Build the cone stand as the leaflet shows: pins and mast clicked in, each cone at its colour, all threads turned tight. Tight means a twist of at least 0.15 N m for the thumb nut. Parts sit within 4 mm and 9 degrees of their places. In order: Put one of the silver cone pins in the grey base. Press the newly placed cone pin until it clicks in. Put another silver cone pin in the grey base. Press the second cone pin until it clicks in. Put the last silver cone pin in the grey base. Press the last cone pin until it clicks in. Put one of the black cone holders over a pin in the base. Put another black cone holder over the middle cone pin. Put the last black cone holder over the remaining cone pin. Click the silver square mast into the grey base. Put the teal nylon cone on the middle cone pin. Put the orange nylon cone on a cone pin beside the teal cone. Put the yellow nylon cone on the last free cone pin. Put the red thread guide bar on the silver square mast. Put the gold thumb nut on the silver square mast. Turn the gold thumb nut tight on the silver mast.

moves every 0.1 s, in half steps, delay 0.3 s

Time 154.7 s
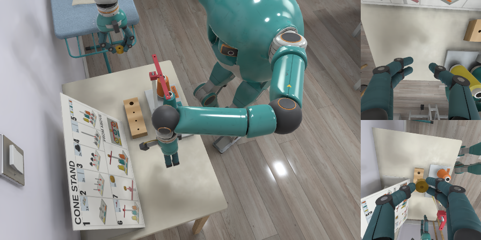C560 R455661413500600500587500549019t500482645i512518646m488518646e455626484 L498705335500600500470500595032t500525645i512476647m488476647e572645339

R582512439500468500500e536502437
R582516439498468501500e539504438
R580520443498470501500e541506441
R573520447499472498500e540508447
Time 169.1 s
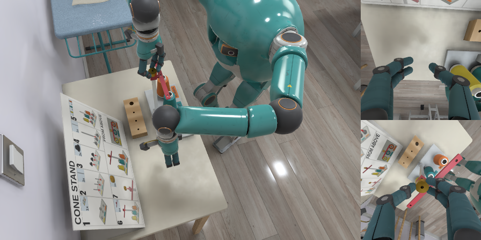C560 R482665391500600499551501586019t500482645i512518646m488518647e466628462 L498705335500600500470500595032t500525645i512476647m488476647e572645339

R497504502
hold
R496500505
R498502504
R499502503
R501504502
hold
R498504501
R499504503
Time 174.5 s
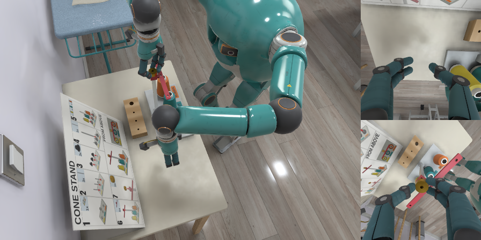C560 R483666391499600499551501586019t500482645i512518646m488518646e466628461 L498705335500600500470500595032t500525645i512476647m488476647e572645339

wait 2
R500500500502516499500t500512496i500492498m500490497
R499502498501536497500
R499502498500564500500
R498502501500588500500i500491497e503486508
R500502500500600500500
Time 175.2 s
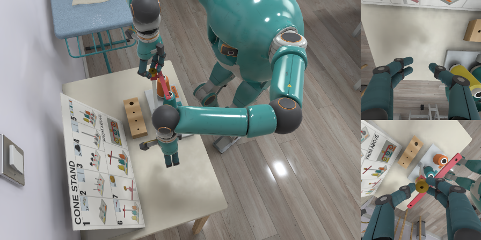C560 R483666391500600500555500584019t500482645i512518646m488518647e466628461 L498705335500600500470500595032t500525645i512476647m488476647e572645339

R500502500500602500500
R500502500500602500500e506484506
R500502500500600500500
R500502500501602502500e507484507
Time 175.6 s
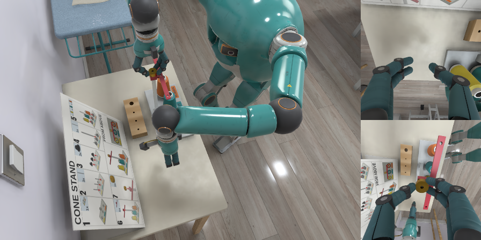C560 R482666392500600500593500538019t500482645i512518646m488518647e467626462 L498705335500600500470500595032t500525645i512476647m488476647e572645339

R500502500501602502500
R500502500500602500500e509480506
R500502500500602500500
R500502500500602500500
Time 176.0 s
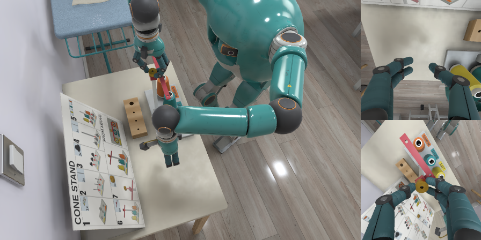C560 R482666392500600500588500453019t500482645i512518646m488518647e469622463 L498705335500600500470500595032t500525645i512476647m488476647e572645339

R499502498501602502500e512482504
R499502498501600502500
R499502498498602501500e515478505
R499502498498602501500
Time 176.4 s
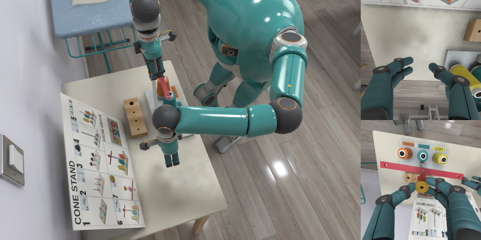C560 R483666392500600500540500408018t500482645i512517646m488518647e470619464 L498705335500600500470500595032t500525645i512476647m488476647e572645339

R499502498500602500500
R499502498500602500500e503498498
R499502498500602500500e498504497
R499502498500600500500
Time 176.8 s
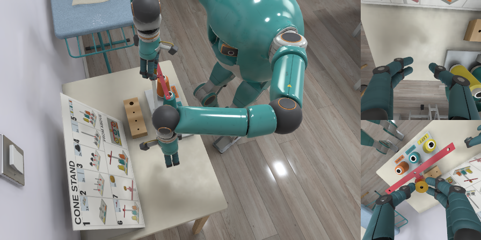C560 R483666392500600500465500406018t500482645i512517646m488517647e473614465 L498705335500600500470500595032t500525645i512476647m488476647e572645339

R499504498501600502500e498504497
R499502498501602502500
R499502498500602500500e499504498
R499502498500602500500
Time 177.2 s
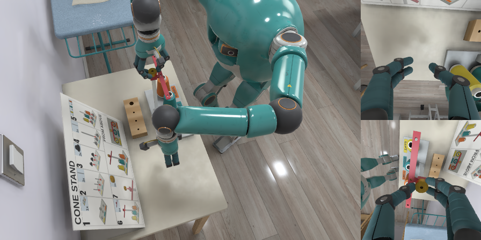C560 R483666392500600500409500458018t500482645i512517646m488517647e474614465 L498705335500600500470500595032t500525645i512476647m488476647e572645339

R497504499500602500500t500510497i500494499m500492498
R499504498500600500500t500503499i500498499m500497499
R497502499500592500500t500499500i500501500m500501500
R499504498500552500500t500498500i500502500m500502500
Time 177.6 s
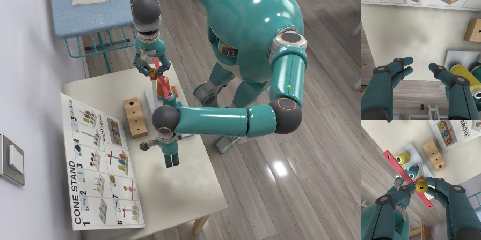C560 R483666391500600501406500534018t500482645i512517646m488517647e474614465 L498705335500600500470500595032t500525645i512476647m488476647e572645339

R500504500500500500500t500497500i500503500m500503500
R501500502500448500500t500496500i500505500m500504500
R501498502500412500500t500495500i500505500m500506500e489512497
R500500500500396500500m500504500
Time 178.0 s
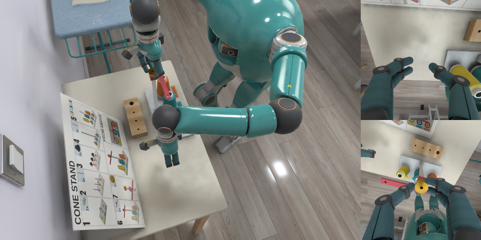C560 R483666391501600500442500582022t500480645i512518646m488519647e476612465 L498705335500600500470500595032t500525645i512476647m488476647e572645339

R501500502500394500500t500498500
R501502502500394500500e486518497
R500500500500396500500
R500498500500396500500
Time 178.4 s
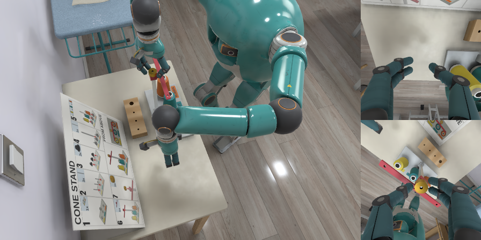C560 R483666391500600500407500538031t500475645i512523646m488524647e473615465 L498705335500600500470500595032t500525645i512476647m488476647e572645339

R499500503502396499500e489516497
R499500503501394497500
R500500500499394498500e491516496
R500502500500394500500
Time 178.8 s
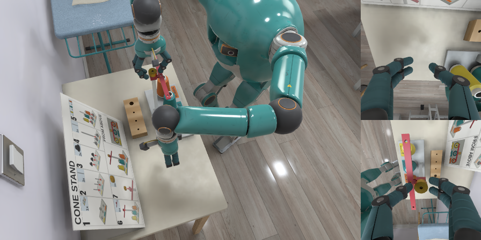C560 R483666392499600500408499460033t500475645i512524646m488525647e470619464 L498705335500600500470500595032t500525645i512476647m488476647e572645339

R498500501500394500500
R497500499500394500500e493514497
R498500501500396500500
R500500500500396500500
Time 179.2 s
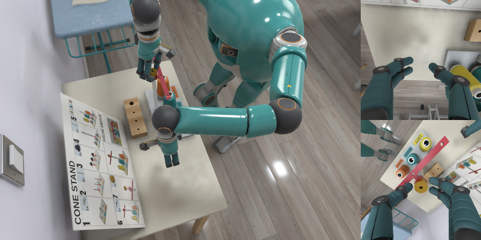C560 R483666392500600500466500406033t500475645i512524646m488525647e468623463 L498705335500600500470500595032t500525645i512476647m488476647e572645339

R499500498500394500500e496514493
R499500498500394500500
R499500498500394500500
R499502498500394500500e498508494
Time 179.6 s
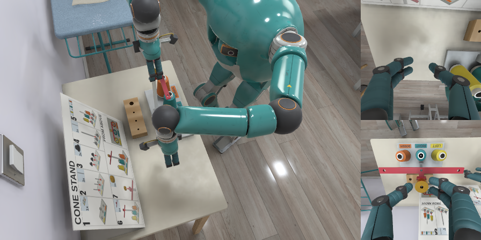C560 R483666392500600500543500410033t500475645i512524646m488525647e466627462 L498705335500600500470500595032t500525645i512476647m488476647e572645339

R499500498500396500500e502492503
R500498500500396500500
R502500499500396500500e501502497
R501502497500394500500e504492500
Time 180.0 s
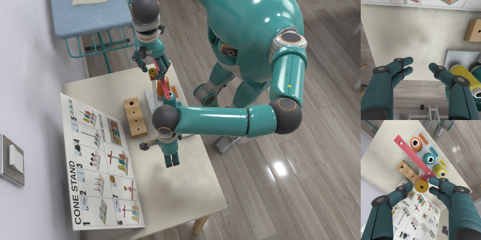C560 R482666392500600499595500470033t500475645i512524646m488525647e465630461 L498705335500600500470500595032t500525645i512476647m488476647e572645339

R501500497500394500500
R500498500500394500500e498508497
R500500500500396500500t500504500i500497500m500495500
R502500499500396500500t500505500i500496500
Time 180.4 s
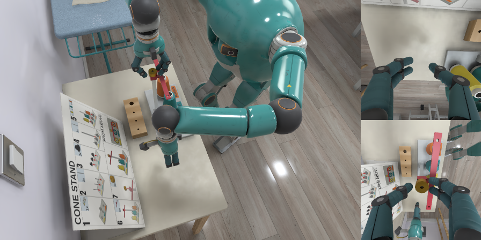C560 R482666391500600500588500547033t500475645i512524646m488525647e466629461 L498705335500600500470500595032t500525645i512476647m488476647e572645339

R502502499500402500500m500494500e498512494
R502500499500438500500t500505500i500496500m500494500
Rt500505500i500496500m500499499
Rt500505500i500496500m500500499
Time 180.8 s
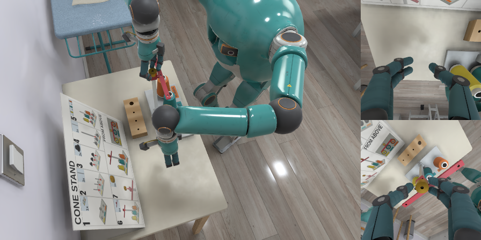C560 R483666391500600500528500596028t500477645i512522646m488522647e465632460 L498705335500600500470500595032t500525645i512476647m488476647e572645339

R498500501500500500500t500501500i500500501m500497499
Rt500505498i500497499m500493499
R500500500500502500500t500509496i500493497m500489497
R500502500500516500500t500513494i500490496m500488496
